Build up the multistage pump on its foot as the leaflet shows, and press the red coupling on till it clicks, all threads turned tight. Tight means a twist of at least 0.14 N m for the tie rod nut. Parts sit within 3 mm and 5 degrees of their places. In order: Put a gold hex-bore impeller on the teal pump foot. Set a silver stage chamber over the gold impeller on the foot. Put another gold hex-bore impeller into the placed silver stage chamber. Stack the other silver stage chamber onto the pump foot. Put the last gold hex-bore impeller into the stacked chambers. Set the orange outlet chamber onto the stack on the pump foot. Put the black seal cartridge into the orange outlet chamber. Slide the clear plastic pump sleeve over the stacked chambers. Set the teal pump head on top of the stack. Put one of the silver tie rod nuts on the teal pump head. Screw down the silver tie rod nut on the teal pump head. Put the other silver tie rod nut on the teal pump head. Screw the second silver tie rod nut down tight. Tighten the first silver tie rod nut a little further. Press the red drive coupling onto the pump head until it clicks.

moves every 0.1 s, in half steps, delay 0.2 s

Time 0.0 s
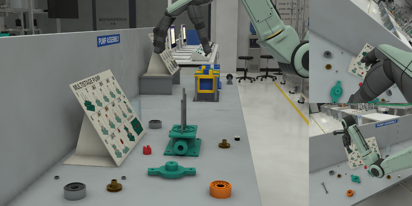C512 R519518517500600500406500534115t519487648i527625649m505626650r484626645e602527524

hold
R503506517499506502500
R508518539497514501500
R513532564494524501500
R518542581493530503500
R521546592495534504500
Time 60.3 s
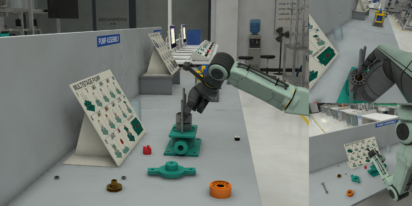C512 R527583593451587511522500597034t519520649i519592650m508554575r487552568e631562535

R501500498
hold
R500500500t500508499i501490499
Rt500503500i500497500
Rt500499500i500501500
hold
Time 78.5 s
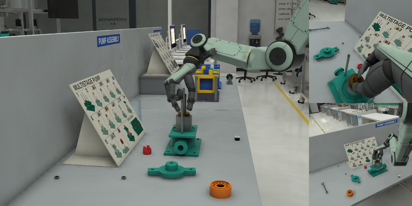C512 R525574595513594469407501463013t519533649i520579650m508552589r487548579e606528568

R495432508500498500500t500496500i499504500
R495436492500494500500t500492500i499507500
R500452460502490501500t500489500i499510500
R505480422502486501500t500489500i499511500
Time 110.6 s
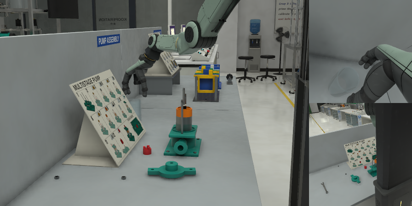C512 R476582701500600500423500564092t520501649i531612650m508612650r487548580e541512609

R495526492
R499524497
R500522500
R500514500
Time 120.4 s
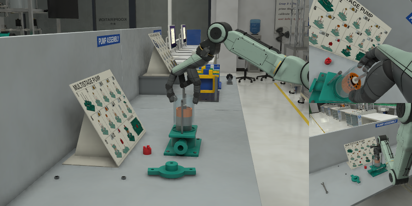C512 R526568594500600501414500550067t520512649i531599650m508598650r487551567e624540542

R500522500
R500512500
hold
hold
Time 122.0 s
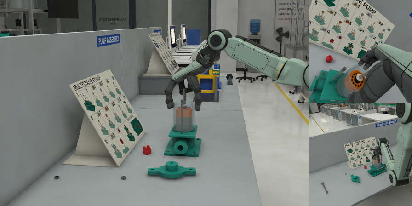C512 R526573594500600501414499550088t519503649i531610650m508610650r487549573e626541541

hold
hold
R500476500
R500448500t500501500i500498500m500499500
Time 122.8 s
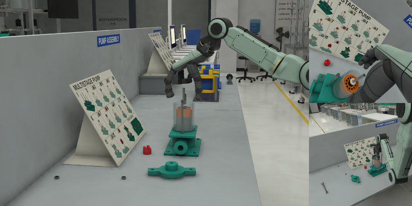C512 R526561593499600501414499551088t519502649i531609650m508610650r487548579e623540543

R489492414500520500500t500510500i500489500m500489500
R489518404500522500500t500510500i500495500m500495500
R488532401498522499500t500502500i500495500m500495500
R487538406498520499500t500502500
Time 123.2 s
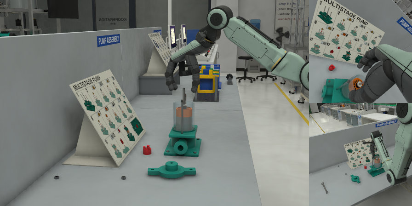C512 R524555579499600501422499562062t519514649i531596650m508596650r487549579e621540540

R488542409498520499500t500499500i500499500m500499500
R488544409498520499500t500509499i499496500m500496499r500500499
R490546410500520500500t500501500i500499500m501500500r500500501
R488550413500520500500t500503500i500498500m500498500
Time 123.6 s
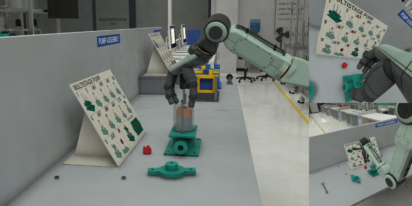C512 R521564558500600501433499574057t520517649i531593650m508593650r487549579e624541534

R489560419497520501500t500498500i500501500m500501500r500500501
R490568427497518501500m500501500
R495574446498514499500
R496576466498510499500
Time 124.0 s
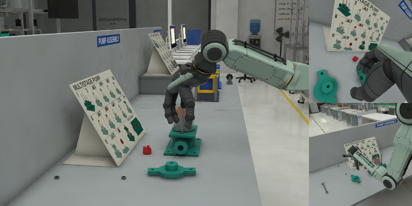C512 R519576539500600501446499584052t520520649i531592650m508592650r487548580e622540530

R497564486499506502500
R499546497
R502526501
hold
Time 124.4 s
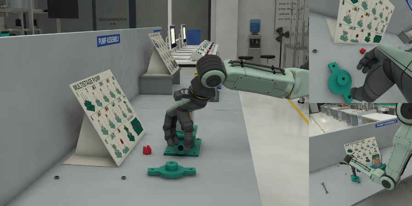C512 R518591533500600501452499588054t519520649i531592650m508593650r487548580e620540528

hold
hold
R487512491
R474524485498500499500
R473528487
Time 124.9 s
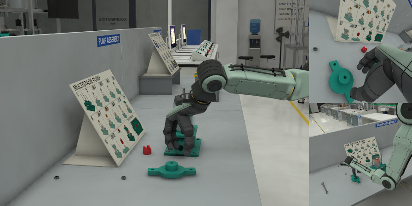C512 R518594533500600501452499588054t519520649i531592650m508593650r487548580e619540527

R478526490
R486524493
R492522495
R497522498
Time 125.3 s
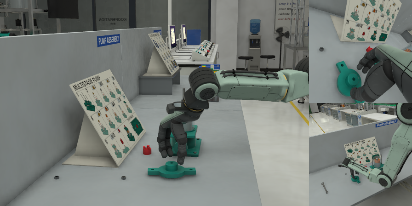C512 R512600530501600500452500588054t519520649i531592650m508593650r487548580e614538526

R500520500
R500512500
hold
hold
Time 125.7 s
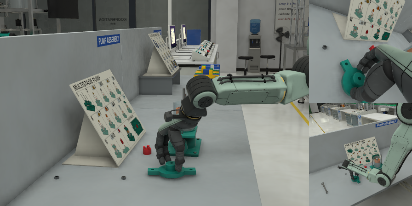C512 R511604529500600500452500588054t519520649i531592650m508593650r487548580e613538526

Rt500502500i500498500m500498500
Rt500505500i500495500m500495500
Rt500505500i500495500m500495500
Rt500505500i500495500m500495500
Rt500504500i500495500m500495500
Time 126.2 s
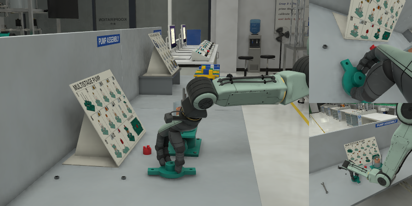C512 R511604529500600500452500588047t520522649i531589650m508589650r487548580e613538526

Rt500504500i500495500m500495500
Rt500504500i500495500m500495500
Rt500504500i500495500m500495500
Rt500499500i500495500m500495500
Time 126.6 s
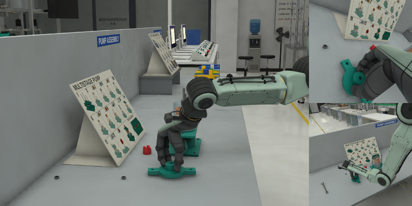C512 R511604529500600500452500588036t520527649i531583650m508583650r487548580e613538526

Ri500499500m500495500
Rt501512497i499494498m500495498r500500498
Rt502526494i499489497m499491496r500500496
Rt503534489i498484495m499486493
Rr500500496
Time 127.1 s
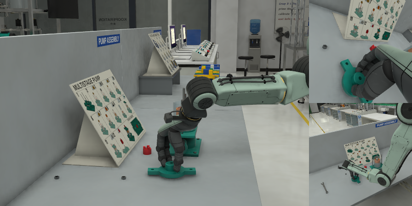C512 R511604529500600500452500588031t520529648i530579650m508579650r487549579e613538526

Rt503532490i498483495m500484494r500500497
Rr500500497
Rr500501497
R500496500
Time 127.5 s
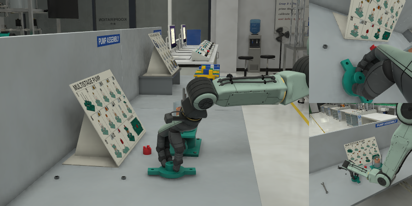C512 R512604529500600500452500587029t520531648i531579650m508579649r487549574e613538526

R500476500t503533489r500501497
R500452500
R498432499500496500500r500501497
R500418500500490500500
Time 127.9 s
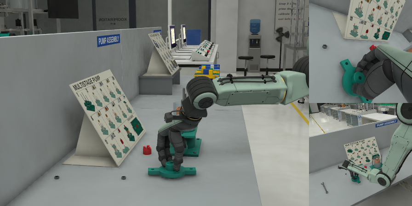C512 R512603529500600500452500588029t520530649i532578650m509579650r487550571e613538526

R501404503500486500500
R499394504500480500500r500501499
R499390516500474500500
R499392528500470500500
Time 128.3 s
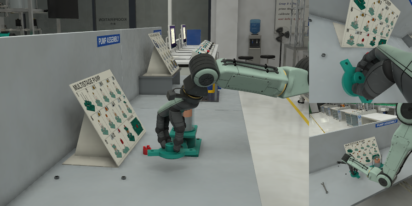C512 R512586529500600500446500584029t520530649i532578650m509579650r487551568e615539526

R499402542500466500500
R499416552500464500500
R500432562500462500500
R499444567500462500500
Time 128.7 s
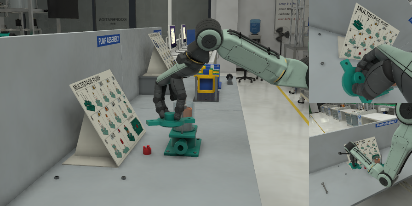C512 R511562537500600500426500567029t520530649i532578650m509579650r487551568e615539530

R499456571500464500500
R498462575502464501500
R499466578502462501500
R499470578500464500500
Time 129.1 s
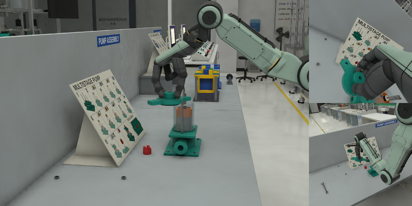C512 R511553549500600500411501546029t520530649i532578650m509579650r487551568e614539534

R499472578500464500500
R499472578500464500500
R501472579500464500500
R501472579500462500500
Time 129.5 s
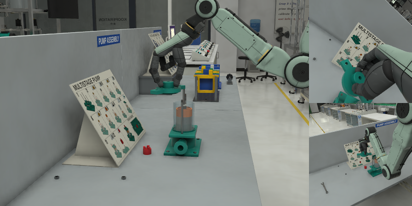C512 R510547567500600500402500519029t520530649i532578650m509579650r487551568e609537543

R499474578500462500500
R499478578500464500500
R498486575500466500500
R499496567502468501500
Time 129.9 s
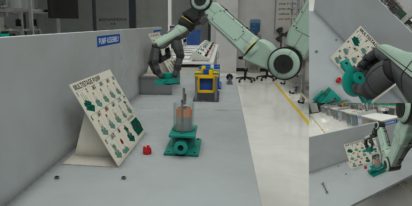C512 R510542584500600500401500490029t520530649i532578650m509579650r487551568e602532556

R502514544502478501500
R502526523500490500500
R501518506
hold
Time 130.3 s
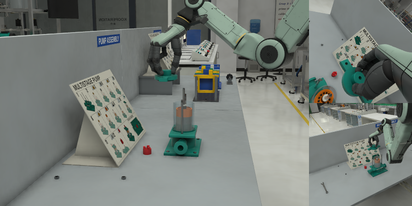C512 R510544599500600500406500467029t520530649i532578650m509579650r487551568e597526567

hold
hold
Rt505533489m498484493
hold
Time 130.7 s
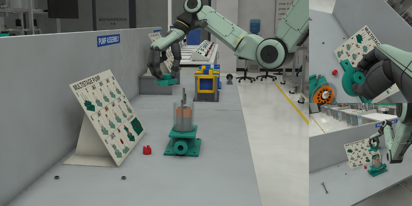C512 R510546600500600500406500466029t520530649i532578650m509579650r487551568e597526567

hold
R502492497
Ri496482494
hold
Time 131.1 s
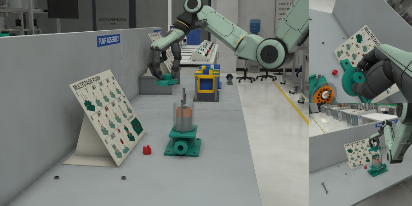C512 R510546600500600500406500466028t521531649i532578650m507577650r487551568e597526567

hold
R519496493
R538498486501500503500
R547498483
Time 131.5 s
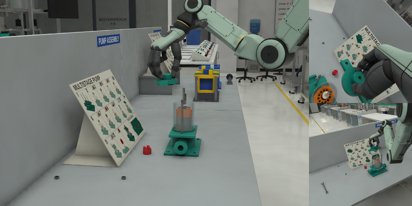C512 R510546599500600500406500466028t521531649i531579650m507577649r487551568e597526567

R547496483501502503500t502532489m501486494
R543498482501502503500
R539502485
R528506490500502500500
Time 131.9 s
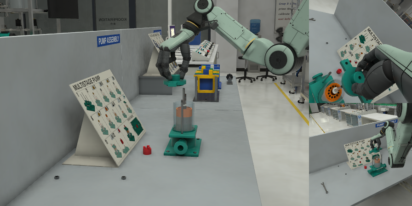C512 R519546596498600501406499467028t521531649i531579650m507577649r487551568e605531563

R519508493
R510510495500500500500
R504512498
hold
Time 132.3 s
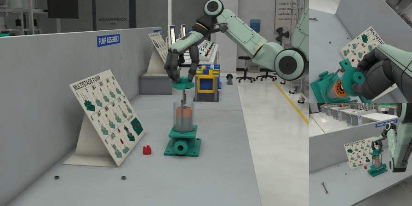C512 R525548594497600501405498468028t520530649i531579650m508577649r487551568e611534559

hold
R503494499
hold
hold
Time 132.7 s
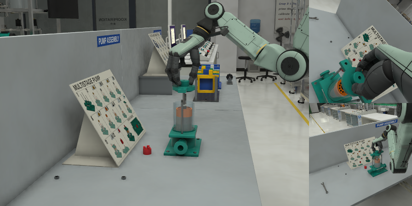C512 R525551594497600501405498468028t520530649i531579650m508577649r487551568e612535558

hold
R500498500
R500502500
R501504498
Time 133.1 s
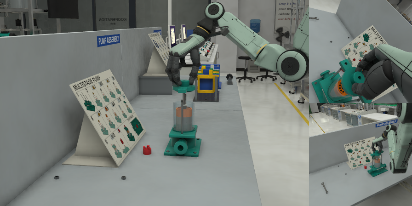C512 R526551594497600501405498468028t520530649i531579650m508577649r487551568e612535558

R501506498499502502500t501532489m500487495
R501506498
R501506498
R500504500
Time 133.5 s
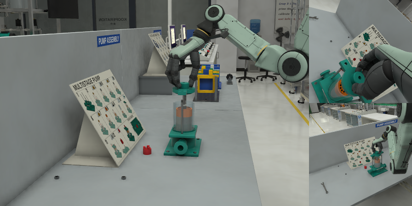C512 R525554594497600501405497469028t519531648i531578650m508578650r487551568e613535557

R500504500
R500506500
R501506498
R503504499
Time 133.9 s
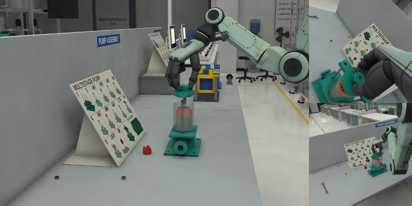C512 R525556594497600501405497469028t518531648i531578650m508578650r487551568e613535556

R502502501
R500500500
R501502498
R500506500
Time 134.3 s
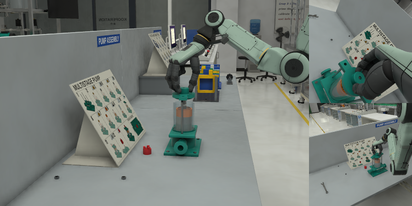C512 R525558594497600501405497469028t518531648i531578650m508578650r487551568e614536556

R500510500
R500514500t505532490
R500520500
R499496502
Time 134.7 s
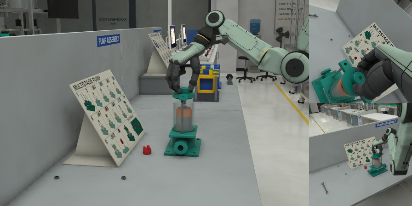C512 R525558594496600501405497469028t518531648i531578650m508578650r487551568e614536556

Rt504533489i498484495m500486494
R497498501
hold
hold
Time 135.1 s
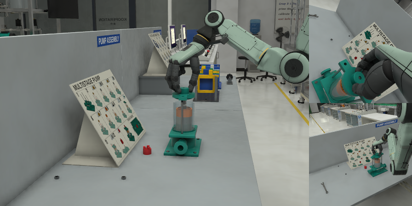C512 R525558594497600501405497469028t519531649i531578650m508578650r487551568e614536556

hold
R501496498500496500500
R502496497498494499500
R504494498498494499500
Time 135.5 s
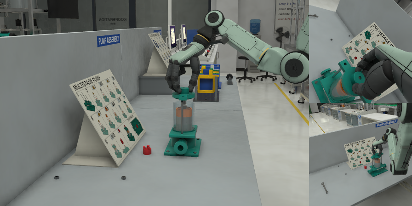C512 R525558594497600501405497469028t519531648i532578650m508578650r487551568e614536556

R504494498500496500500
hold
hold
R501496498
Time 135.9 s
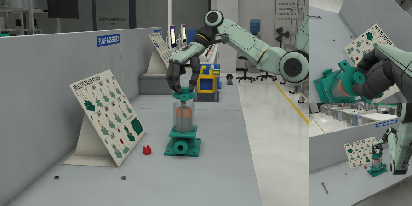C512 R526558593497600500406497465028t518531648i532578650m508578650r487551568e613536557

R501498498
R501502498
R501504498
R501510498
R500514500
R500496500500500500500
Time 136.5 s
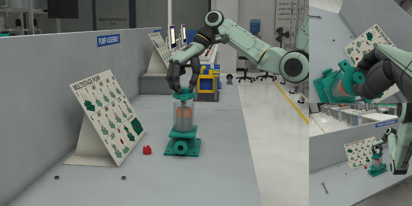C512 R526558593497600500406497465028t518531648i532578650m508578650r487551568e613536556

hold
hold
hold
hold
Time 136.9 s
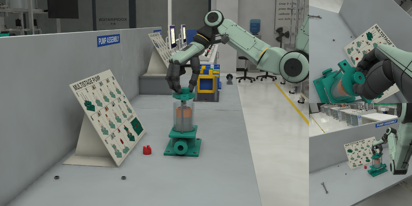C512 R526558593497600500406497465028t518531648i532578650m508578650r487551568e613536556

hold
Rt506532489m499484493
R501496498500498500500
R501498498
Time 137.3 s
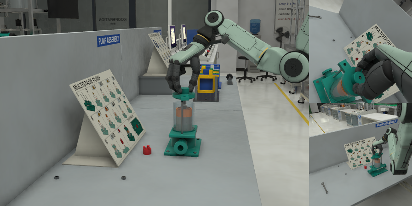C512 R526558593497600500406497465028t518531648i532578650m508578650r487551568e614536556

R500498500500498500500
hold
R500496500500498500500
R500496500500496500500
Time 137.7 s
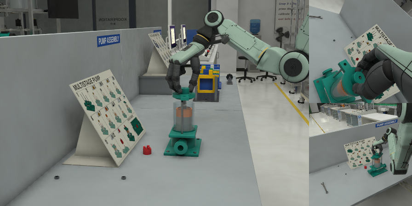C512 R526558593497600500407497464028t519531648i532578650m508578650r487551568e613535557

hold
hold
hold
R501498498500504500500
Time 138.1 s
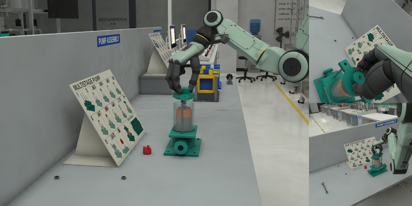C512 R526558593497600500407497462028t519531648i532578650m508578649r487551568e613535557

hold
R501498498500504500500
R501498498500506500500
hold
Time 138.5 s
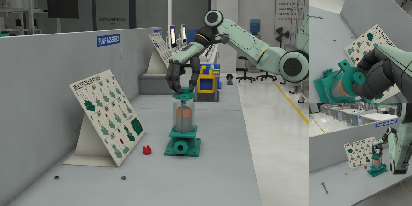C512 R526558593497600500406497465028t519531648i532578650m508578649r487551568e613535557

R500498500500504500500
Ri496483494m500485494
hold
hold
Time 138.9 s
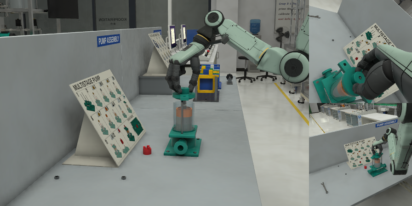C512 R526558593497600500405497467028t518531648i531578650m508578650r487551568e614536556

hold
R502496501500496500500
R502496501500494500500
R500496500500494500500
R501496498500494500500
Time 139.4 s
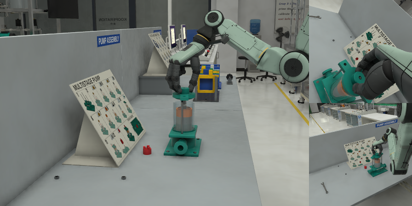C512 R526558593497600500406497465028t519531648i531578650m508578650r487551568e614536556

R501496498500492500500
R501498498500494500500
hold
hold
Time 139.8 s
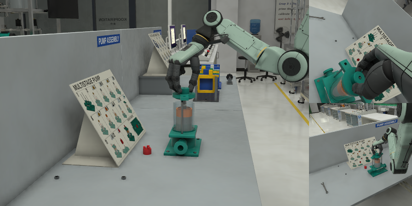C512 R526558593497600500408497461028t520531648i531579650m508578649r487551568e612535558

hold
R501496498500504500500
R501498498500508500500
R501498498500510500500
R501496498500508500500
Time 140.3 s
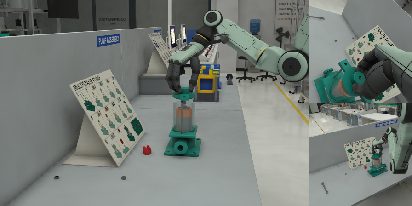C512 R526558593497600500407497463028t519531648i531578650m508578650r487551568e613535557

R500496500500508500500
R500496500500508500500
hold
hold
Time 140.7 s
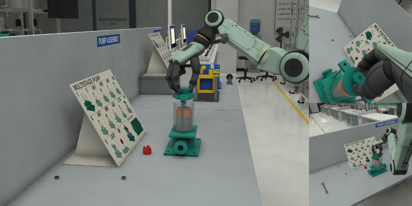C512 R526558593497600500405497469028t518531648i531578650m508578650r487551568e614536556

R503498499
R503500499
R500504500
R501510498
R501514498
R500518500
